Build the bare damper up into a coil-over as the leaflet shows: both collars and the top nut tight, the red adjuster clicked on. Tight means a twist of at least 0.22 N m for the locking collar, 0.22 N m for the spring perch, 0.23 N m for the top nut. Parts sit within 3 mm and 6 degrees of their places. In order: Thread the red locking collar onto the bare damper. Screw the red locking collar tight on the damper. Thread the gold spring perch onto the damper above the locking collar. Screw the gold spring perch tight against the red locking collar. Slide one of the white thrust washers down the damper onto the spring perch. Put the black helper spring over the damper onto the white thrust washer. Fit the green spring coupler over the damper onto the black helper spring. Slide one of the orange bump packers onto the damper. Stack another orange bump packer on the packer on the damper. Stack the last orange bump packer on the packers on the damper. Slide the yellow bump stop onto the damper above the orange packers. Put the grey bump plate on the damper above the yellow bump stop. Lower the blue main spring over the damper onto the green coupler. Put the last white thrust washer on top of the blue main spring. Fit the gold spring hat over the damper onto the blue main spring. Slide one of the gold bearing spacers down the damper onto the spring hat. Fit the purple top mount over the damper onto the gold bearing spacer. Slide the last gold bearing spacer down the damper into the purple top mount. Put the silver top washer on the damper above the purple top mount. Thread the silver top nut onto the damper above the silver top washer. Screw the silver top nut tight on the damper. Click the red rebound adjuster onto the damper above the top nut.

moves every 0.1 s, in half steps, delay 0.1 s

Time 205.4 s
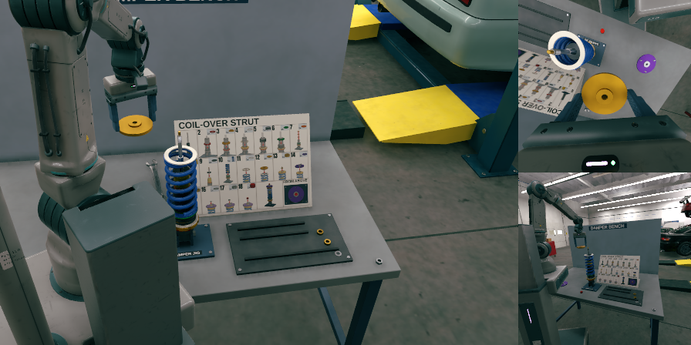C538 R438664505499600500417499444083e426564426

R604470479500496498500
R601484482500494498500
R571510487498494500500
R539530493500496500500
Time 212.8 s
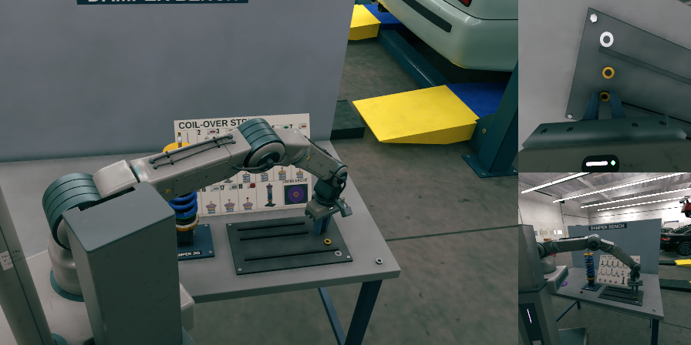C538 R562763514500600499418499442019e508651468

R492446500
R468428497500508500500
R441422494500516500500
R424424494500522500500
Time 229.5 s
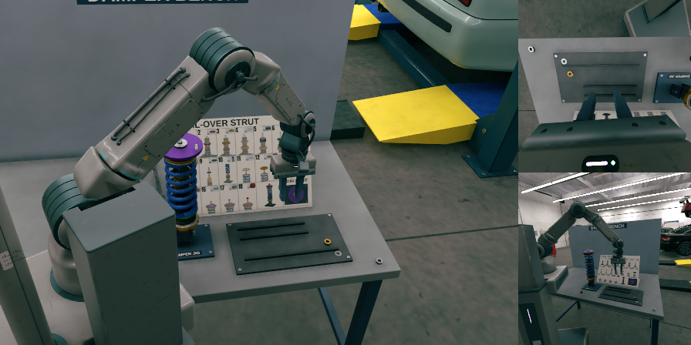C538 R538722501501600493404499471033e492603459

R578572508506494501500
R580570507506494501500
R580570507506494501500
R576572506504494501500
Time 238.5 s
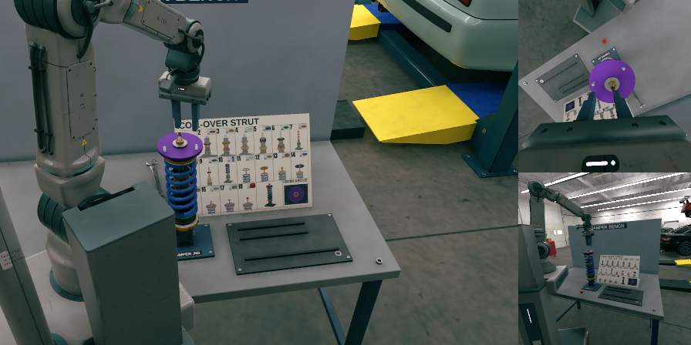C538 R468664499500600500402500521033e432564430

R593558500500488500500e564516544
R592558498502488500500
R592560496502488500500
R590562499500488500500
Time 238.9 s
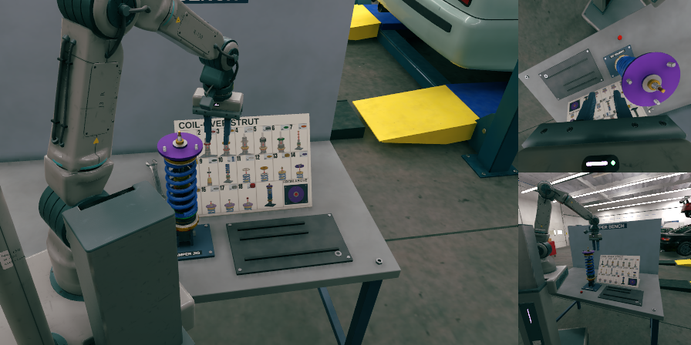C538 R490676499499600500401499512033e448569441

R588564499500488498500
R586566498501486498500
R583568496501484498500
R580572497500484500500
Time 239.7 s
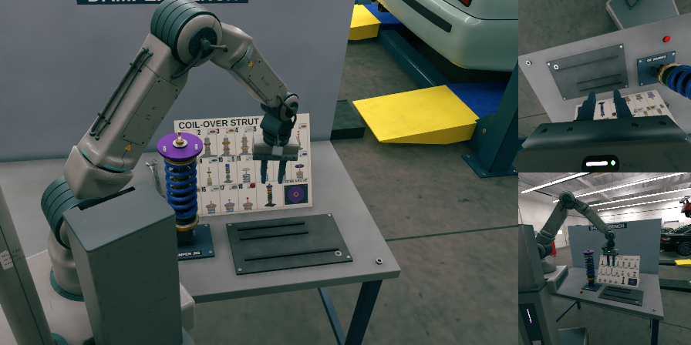C538 R524706498499600500400499490033e480588454

R577574494501486498500
R579572493501486498500
R581572495500486500500
R581572495500488500500
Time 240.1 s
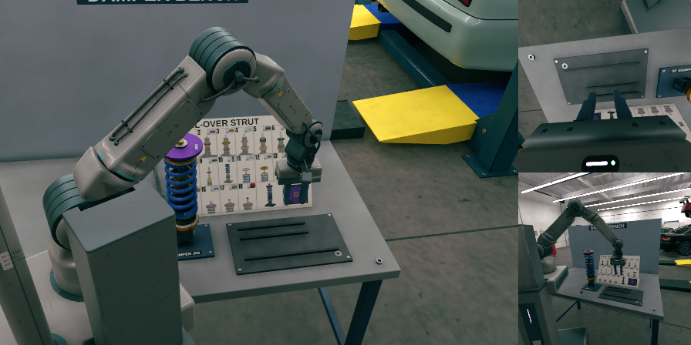C538 R538720496499600500402499481033e491599455

R583570494500490498500
R583566492500490498500
R585566494500492498500
R583568494500492498500
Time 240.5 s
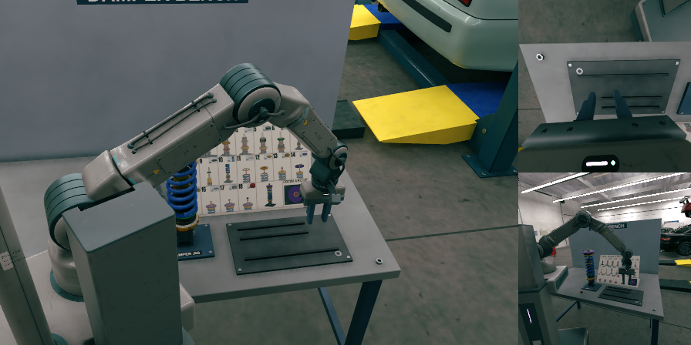C538 R558736495499600500404499472033e506622455

R579572493500492498500
R561570496
R534564498502498500500
R515544501
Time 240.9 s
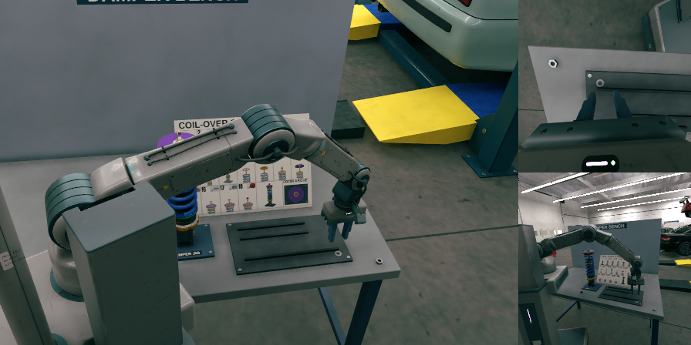C538 R572751493499600499406499467033e512642456

R504520501
R500504500500500498500
hold
hold
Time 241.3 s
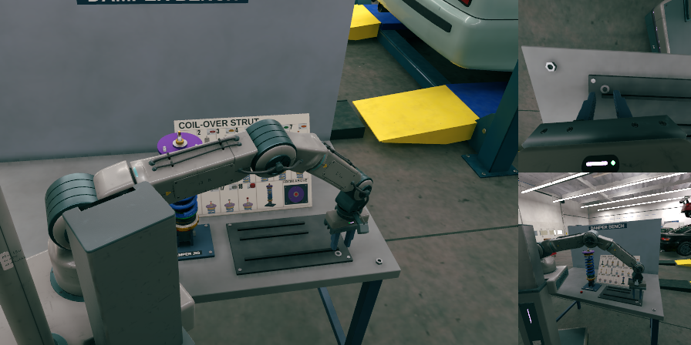C538 R573756493499600500406499467033e513644456

R500514500
R500528500
R498534500
R498530500
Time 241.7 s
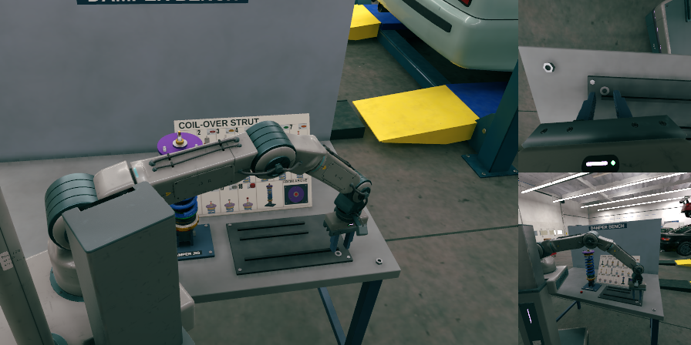C538 R573759493499600500406499467033e513648456

R500520500
R500512500
hold
R500502500
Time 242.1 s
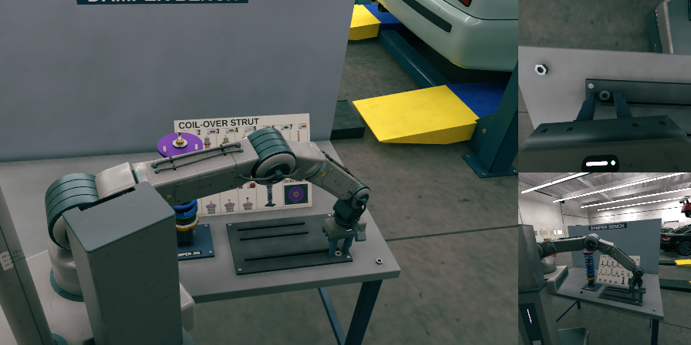C538 R573763493499600500406499467033e513650457

R500500500500500500497
hold
R500500500500500500497
hold
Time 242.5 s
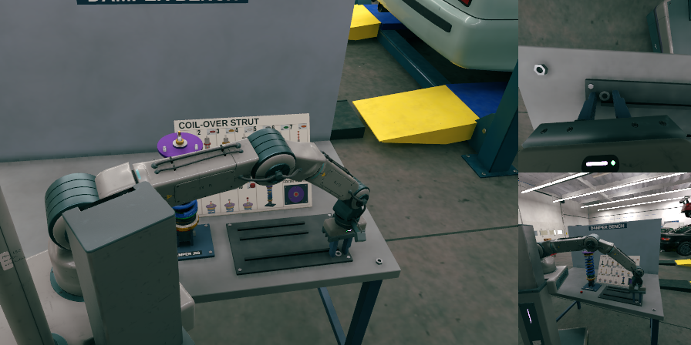C538 R573763493499600500406499467027e513650457

R500500500500500500497
hold
R498500500500500500497
hold
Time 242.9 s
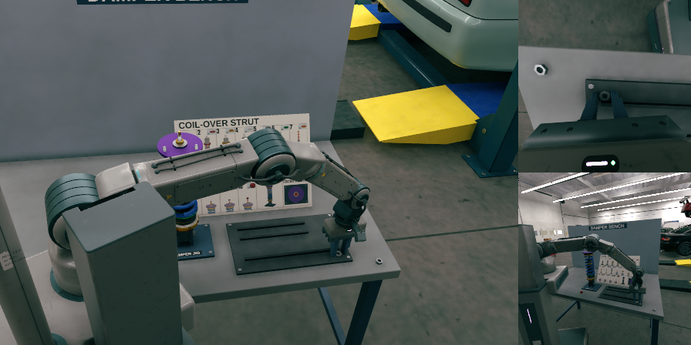C538 R573763493499600499406499467021e513650457

R500500500500500500497
hold
R500498500
R500480498
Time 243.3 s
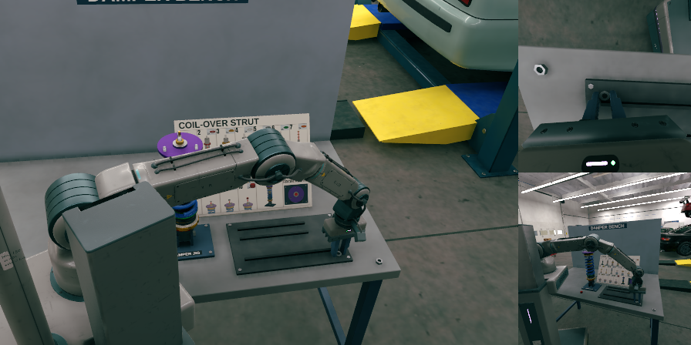C538 R573763493499600499406499467019e513650457

R495458497
R475438500500504500500
R447430502500508500500
R425430506500512500500
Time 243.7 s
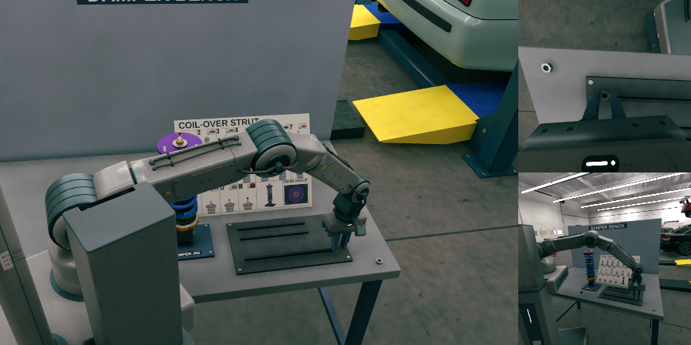C538 R569754493499600500405499469019e511636456

R413436507500514500500
R409440506500514500500
R409440507499514502500
R410436509499512502500
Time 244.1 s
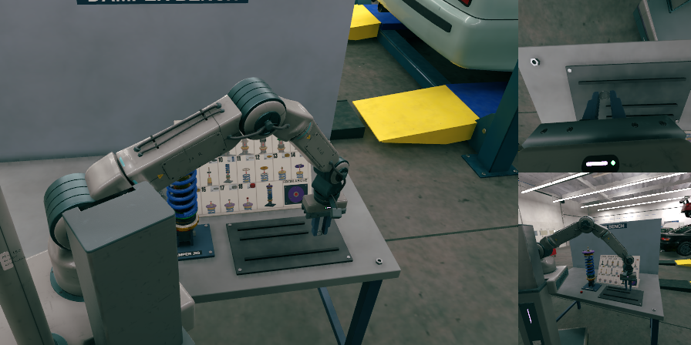C538 R554742494500600500403500477019e504620458

R412434511500510502500
R416432510500510500500
R418430511498510500500
R421426515499508502500
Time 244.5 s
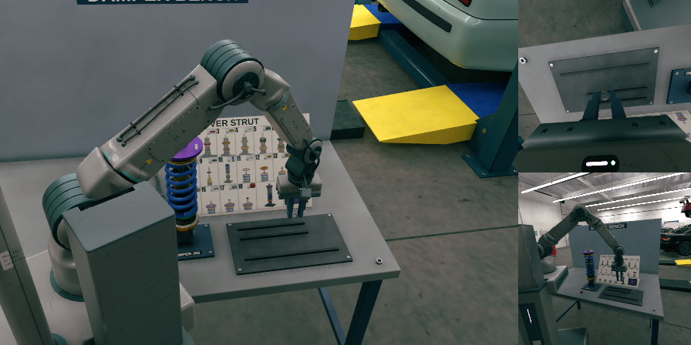C538 R534726497500600500401500486019e488598459

R426424516500506502500
R430420515
R430418517
R430416517
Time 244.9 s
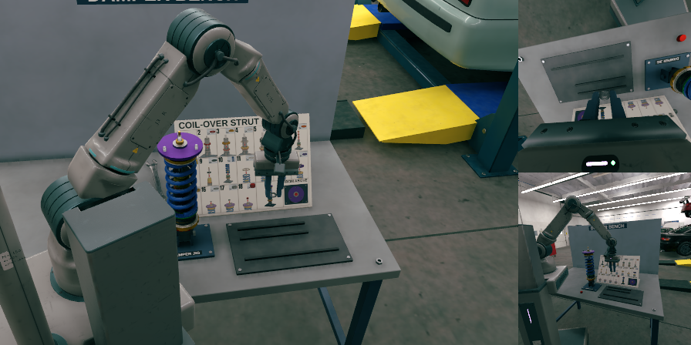C538 R518710500500600500401500490019e474585456

R431416514498502500500
R431418512
R426422510
R423424506
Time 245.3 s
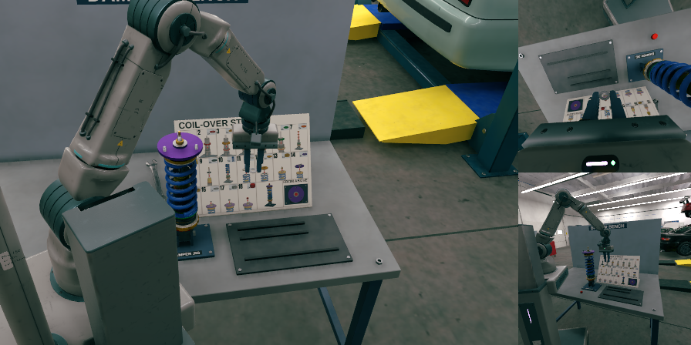C538 R504693503500600499400500491019e459575450

R422426502500498502500
R419428497
R418430493
R415434490
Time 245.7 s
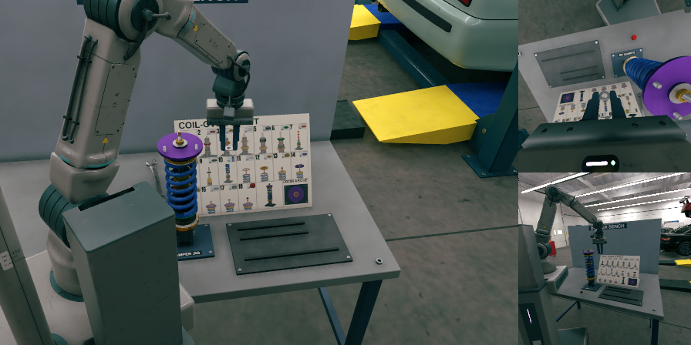C538 R487677503500600500401500490019e445568441

R413436488
R412440486
R414448486498498500500
R435482487
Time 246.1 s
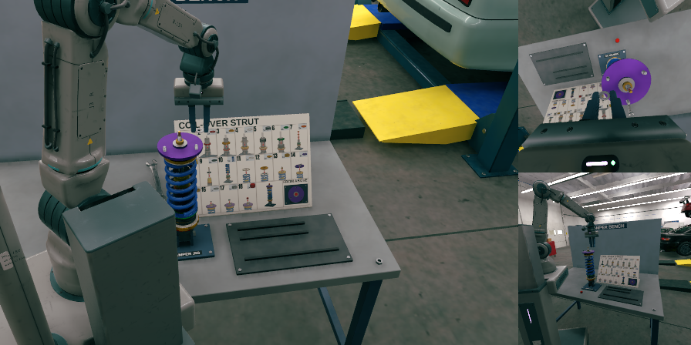C538 R469664501500600500401500490019e432564430

R461514493
R483520498500500502500
R496508499500500502497
hold
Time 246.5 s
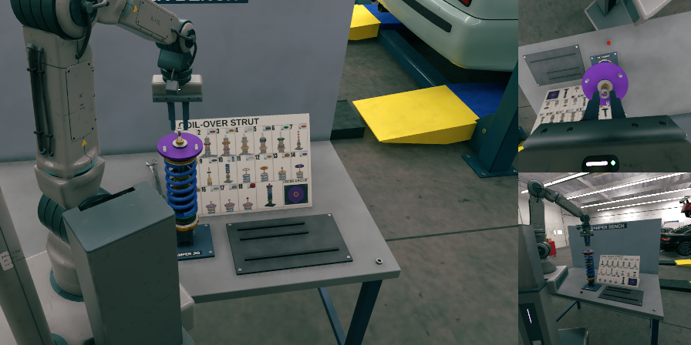C538 R462665500500600499401500489018e430564428

R500500500
hold
hold
R500500500
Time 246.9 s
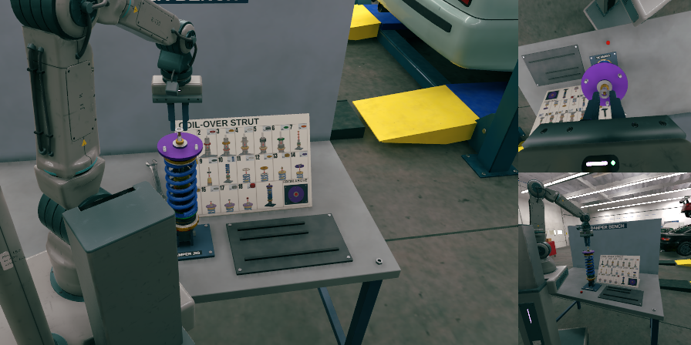C538 R462665499499600499401499489018e430564428

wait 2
R500502502
R499504506
R499508506
R499510504
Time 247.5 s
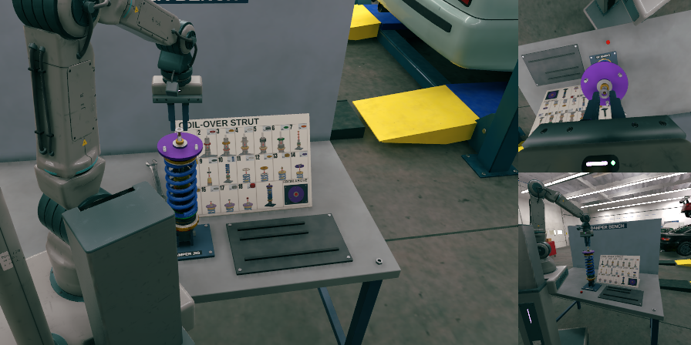C538 R462666500499600499401499489018e431564429

R500510500
R500510500
R500512500
R500512500
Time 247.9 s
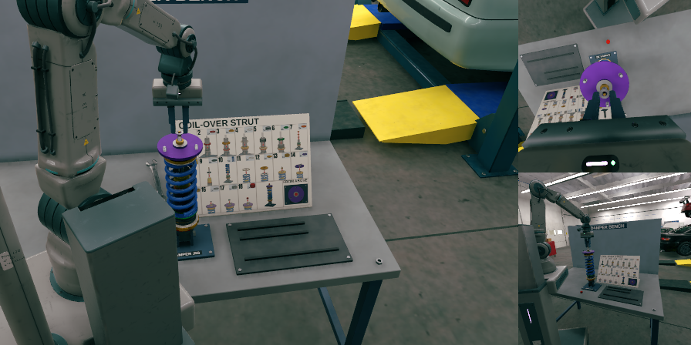C538 R462668501499600499401499489018e432564430

R500510500
R500510500
R500512500
R500512500
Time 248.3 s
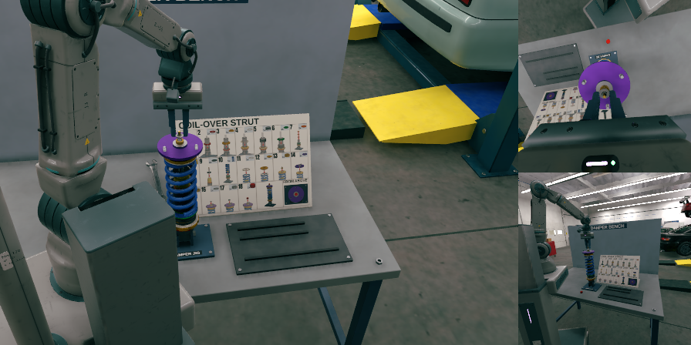C538 R462670501499600499401499489018e433565432

R500512500
R500510500
R500508500
hold
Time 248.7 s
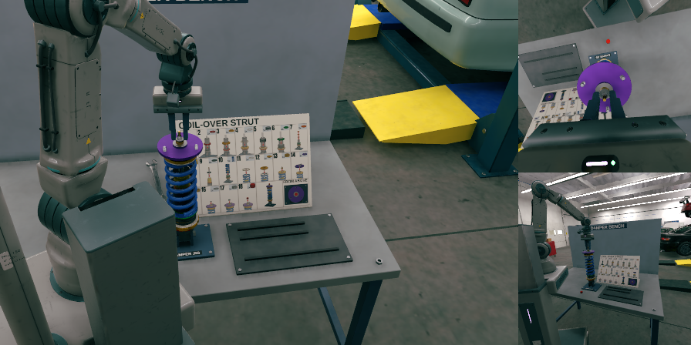C538 R462672501499600499401499489018e433565432

hold
hold
R500500500500500500515
hold
hold
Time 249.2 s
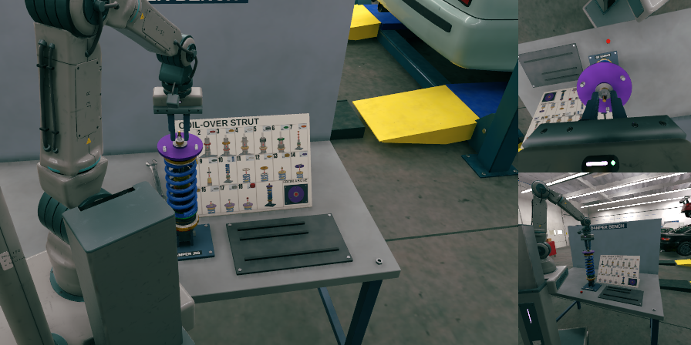C538 R462673501499600499401499489033e433565433

hold
R500484500
R500458500
R514444497498508499500
